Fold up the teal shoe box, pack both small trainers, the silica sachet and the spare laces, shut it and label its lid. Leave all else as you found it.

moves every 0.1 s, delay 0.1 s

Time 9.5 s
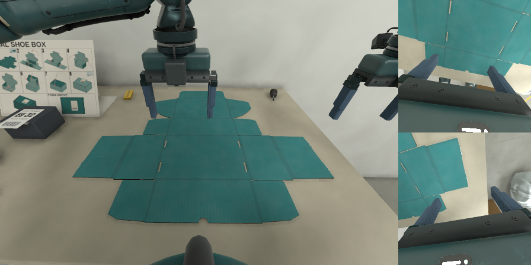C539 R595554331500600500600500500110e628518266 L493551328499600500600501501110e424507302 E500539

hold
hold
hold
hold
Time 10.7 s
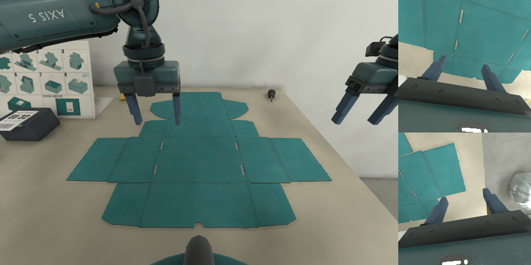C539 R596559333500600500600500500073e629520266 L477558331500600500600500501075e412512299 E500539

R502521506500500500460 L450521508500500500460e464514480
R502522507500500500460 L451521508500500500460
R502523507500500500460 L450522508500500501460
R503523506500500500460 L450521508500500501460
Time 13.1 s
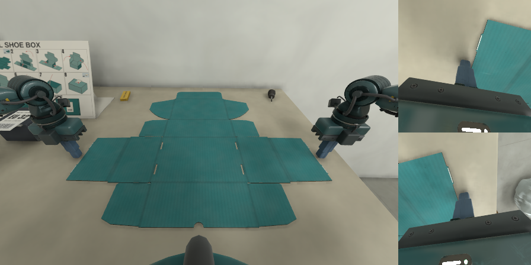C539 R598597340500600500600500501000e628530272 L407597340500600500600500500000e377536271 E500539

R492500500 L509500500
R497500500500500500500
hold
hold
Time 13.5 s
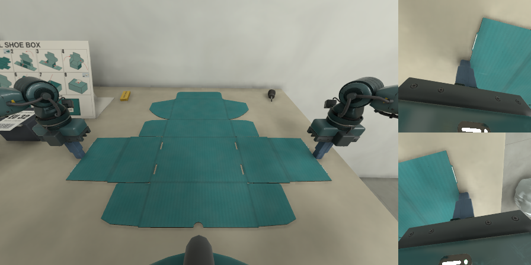C539 R596598340501600500600499500000e628530273 L409598340499600500600501501000e377537272 E500539

R497501500 L504501500
R497502500 L504502500
L504503500
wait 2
R497497500 L504498500
R496492500 L504492500
R494482500500500501500 L506482500
R491475500 L509475500e502490502
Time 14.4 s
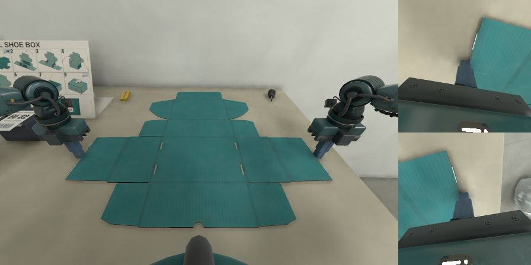C539 R596596340501600500600499500000e628529273 L409596340499600500600501501000e377536272 E500539

R484468500 L516469500e504487505
R477464500 L523464500e506485507
R469465500 L531465499
R464471500e488483511 L536471499
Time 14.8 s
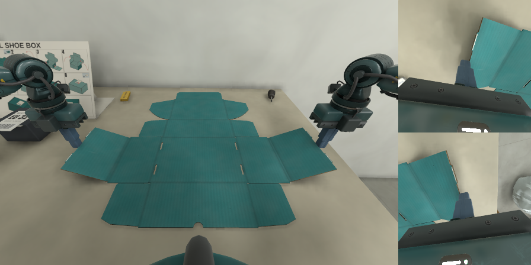C539 R591583340502600500600498500000e626525274 L413583341498600500600502501000e379531274 E500539

R461478500 L539479499
R466487500 L534488499
R493501500 L508501499
R523512501 L478512500499501499500
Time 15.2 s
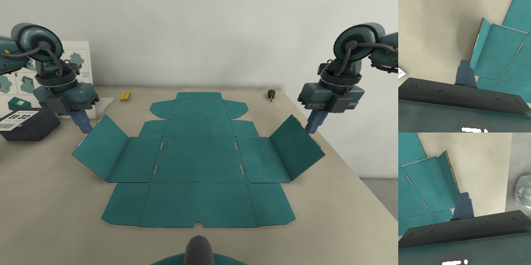C539 R578571341501600500600499500000e621518279 L427571341499600501600501501000e383526280 E500539

R542519501 L458519500
R547519498 L453519497
R534514480e519513471 L467514480
R513509461e519511465 L487509461
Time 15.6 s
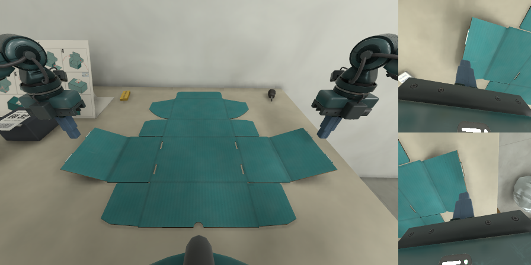C539 R592577340500600500600500500000e627524273 L412577340500600500600500500000e378530273 E500539

R497505447 L502505447
R487504443 L512504443
R477506451 L524505451
R466508463 L534508463
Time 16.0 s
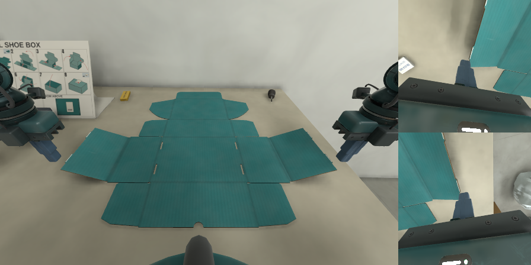C539 R593581320500600501600500500000e635531256 L412581320500600501600500500000e371536256 E500539

R454510479 L545511478e505494514
R447513491 L553513490e511487532
R452518497e484480537 L548517497e514490536
R462522499 L538521499
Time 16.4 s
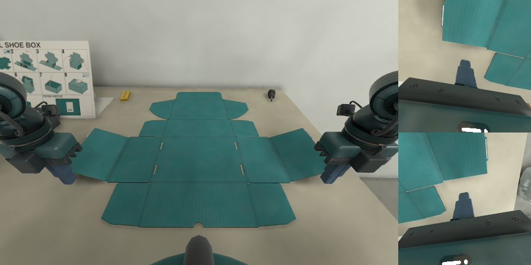C539 R575585309500600501600500500000e633529261 L430585309500600501600500500000e372534260 E500539

R477524500 L523524500
R489524501 L511525500
R493519501 L507519500
R492512500 L508511500
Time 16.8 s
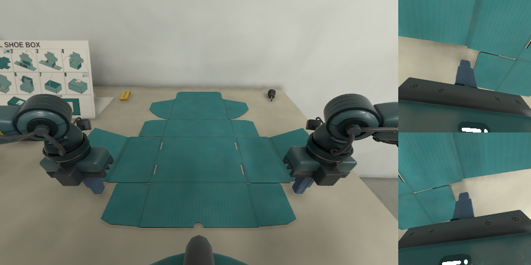C539 R564595308500600500600500500000e628526271 L441595308500600500600500500000e376534270 E500539

R489506500 L511505500
R487503500 L512503500
R490503501 L509503500
hold
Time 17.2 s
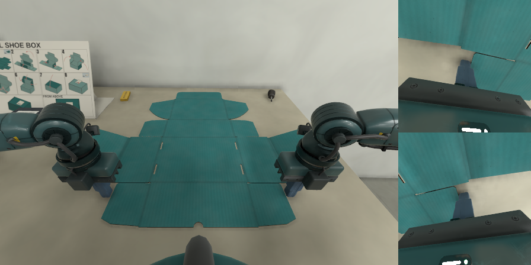C539 R560598308501600500600499500000e626526276 L445597309499600500600501500000e378534274 E500539

hold
R497498500
R497492500500500503500
R495484501500500508500
R492479501500500513500
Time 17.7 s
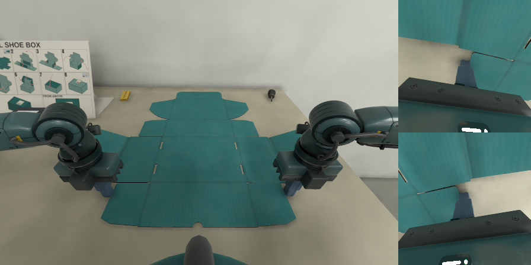C539 R559596308500600500600500500000e626526275 L445597308499600500600501500000e379534275 E500539

R487476501500500519500
R482474500501500522500
R476475500501500520500e506501486
R471479500500499516500
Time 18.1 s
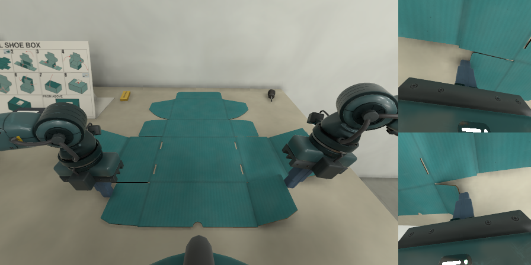C539 R556586309477597500597523500000e631529266 L445597309499600500600501500000e379534275 E500539

R468484501500499509500
R467487501500500504500
R463495500
R461503500
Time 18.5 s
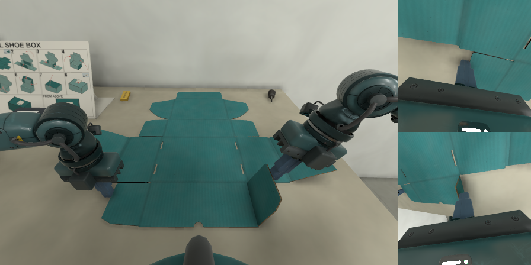C539 R542579309463593500593537500000e628525271 L445597309499600500600501500000e379534275 E500539

R462512500e473488533
R465520501e473492531
R470528501e475499529
R476532501e478505525
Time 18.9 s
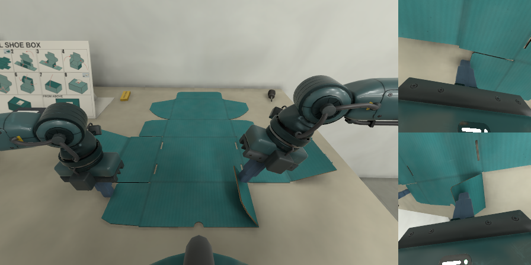C539 R526583308463593500593537500000e617520285 L445597309499600500600501500000e379534275 E500539

R485531501
R492526501 L503502500
R497515501 L504500500
L505497500
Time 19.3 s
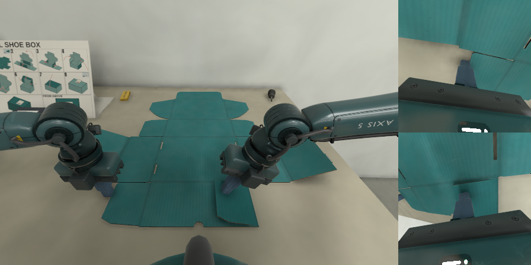C539 R519594309463593500593537500000e610522293 L445597309499600500600501500000e379534275 E500539

L506491500500500496500
L508485500500501493500
L511480500500501487500
L514477500499501481500
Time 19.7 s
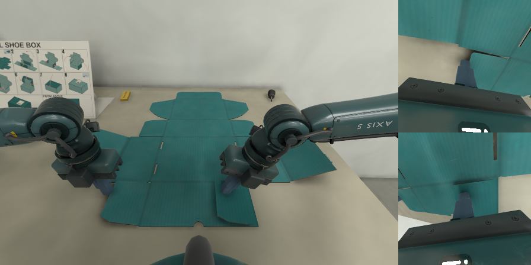C539 R519594309463593500593537500000e610522293 L446594309502600501600498500000e378534274 E500539

L520476500499501477500
L524478500500500477500
L528482499500500484500e499498497
L529485500499501492500e506490512
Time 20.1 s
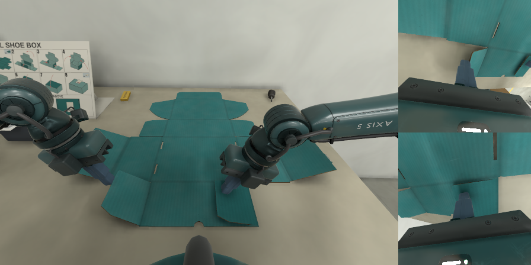C539 R519594309463593501593537500000e610522293 L452583309530595501595470500000e374535265 E500539

L531487501e510490522
L533492501500500498500e516490527
L535500501
L536508501
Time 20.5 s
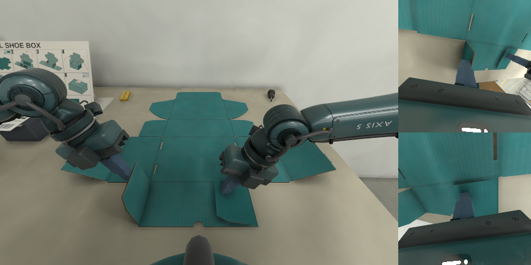C539 R519595309462593500593538500000e610522293 L465578309537593500593463500000e379531274 E500539

L534516501
L531522501
L526527501
L520529501
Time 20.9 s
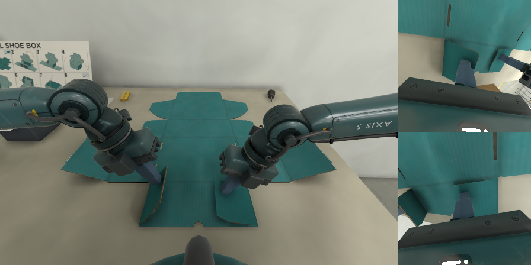C539 R519595309462593500593538500000e610522293 L480584309537593500593463500000e388530287 E500539

L511519501e508505510
Le503499503
hold
hold
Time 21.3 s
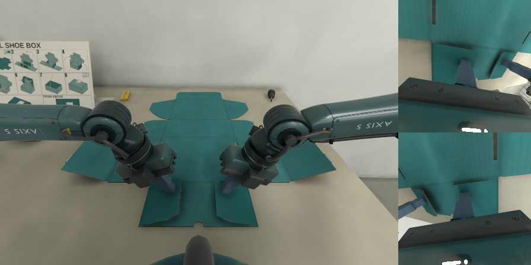C539 R519595309462593500593538500000e610522293 L486592309537593500593463500000e392532292 E500539

hold
hold
L499502502
hold
hold
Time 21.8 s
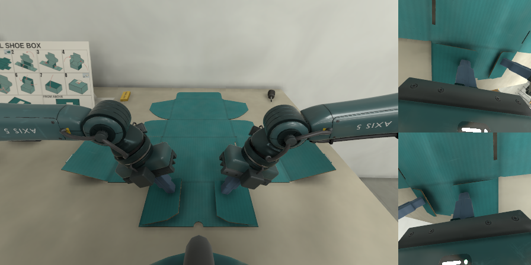C539 R519595309462593500593538500000e610522293 L486592309538593500593462500000e392532292 E500539

hold
L501510502
R499510500 L503519502
R500503500 L503515501
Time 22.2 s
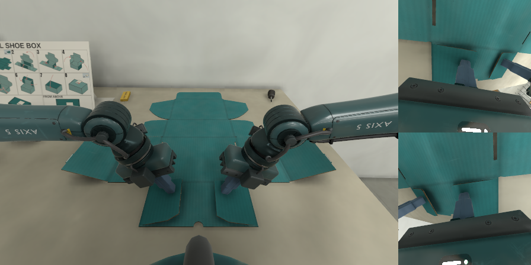C539 R519595309462593500593538500000e610522293 L486594309538593500593462500000e392533292 E500539

R503495500
R507485500
R511477501
R515476501
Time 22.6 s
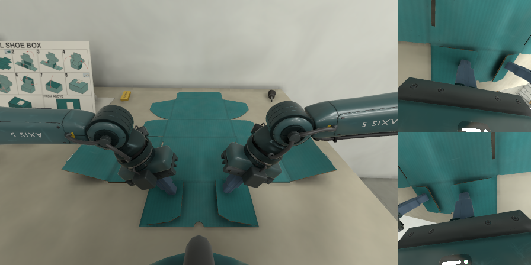C539 R520592308463593500593537500000e612522291 L486595309538593501593462500000e393534293 E500539

R518478501500500499500
R519478502500500497500e510491484
R519479503499500495500
R519479503499500494500
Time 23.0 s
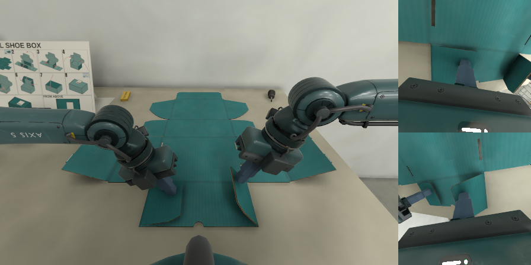C539 R527581309464593501593536500000e618519284 L486595309538593501593462500000e393534293 E500539

R518479503500500493500
R516482503500500494500
R514486505499500495500 L501509501
R514491512499500495500 L497496501
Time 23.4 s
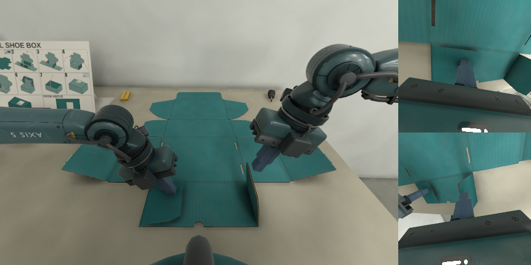C539 R535572310473596500596527500000e619516280 L486595309538593501593462500000e393534293 E500539

R514496521500500494500 L491481501
R517499529500500492500e492494507 L481468501500500501500
R521500535500500492500e490494509 L473463501500500503500
R522503540500500493500e490498511 L470463503500500506500
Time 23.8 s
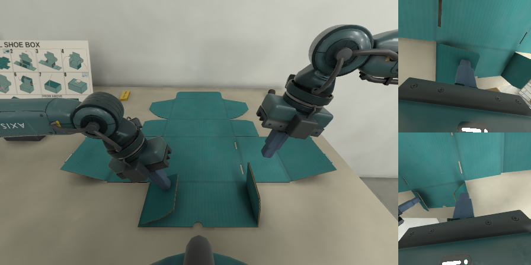C539 R542569318482598500598518500000e617514281 L482587309537593500593463500000e389531288 E500539

R521507541500500493500e489501514 L469465506500500510500
R520511542501500494500e488503515 L468471517500500512500
R519513543501500496500e488505516 L469480529500500513500
R518515544500500496500e486507517 L471491542500500512500
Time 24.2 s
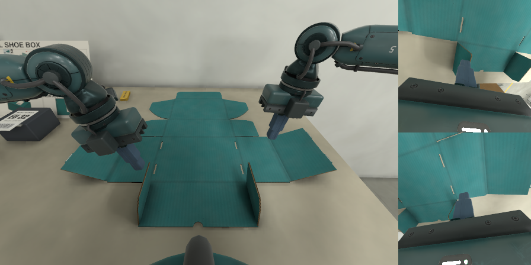C539 R551572335492600500600508500000e613514287 L468572313525597500597475500000e386524282 E500539

R518516544500500496500e484508519 L471500552500500511500e514494513
R517516544501500496500e482509519 L473509556500500509500e515499517
R517517543501500497500e481510519 L475516558501500507500e517504519
R515520539501500498500 L477521559501500505500e519507521
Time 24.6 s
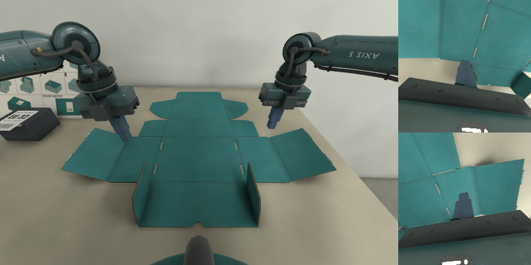C539 R559578354498600499600502500000e606517295 L456571333509600500600491500000e391522288 E500539

R511523535 L477522559501500505500
R507525529501500499500 L479523558501500504500
R504526521 L481526554500500503500
R502523512 L486531545501500502500
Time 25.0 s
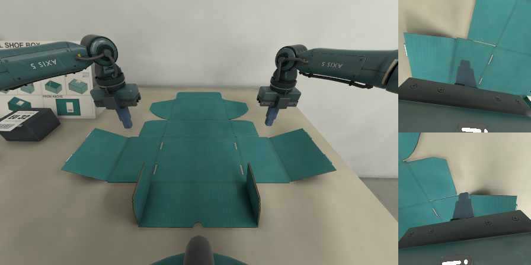C539 R564588370500600500600500500000e597524302 L446580358502600499600498500000e401526297 E500539

R500519504 L492534533
R498515500 L497531519
R497511500 L501525507
R494507500 L504517501
